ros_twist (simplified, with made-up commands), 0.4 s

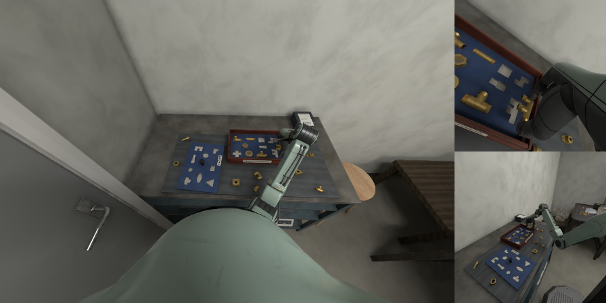R 617 -309 895, 0 0 -100, 99 -16 0, 34, tips 19 19 149, 19 90 150, 8 54 76, -13 52 67. Base. Camera 104 -2 1544, 60 -2 -80, -3 -100 0

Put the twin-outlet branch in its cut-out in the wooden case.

twist: {linear: {x: 0.023, y: 0.011, z: -0.090}, angular: {x: 0.01, y: 0.00, z: 0.24}}
gripper: {position: 0.018}
thumb: {thumb_x: 0.000, thumb_y: 0.000, thumb_z: 0.000}
index: {index_x: 0.000, index_y: 0.000, index_z: 0.000}
middle: {middle_x: 0.000, middle_y: 0.000, middle_z: 0.000}
ring: {ring_x: 0.000, ring_y: 0.000, ring_z: 0.000}
cmd_vel: {linear: {x: 0.000, y: 0.000}, angular: {z: 0.000}}
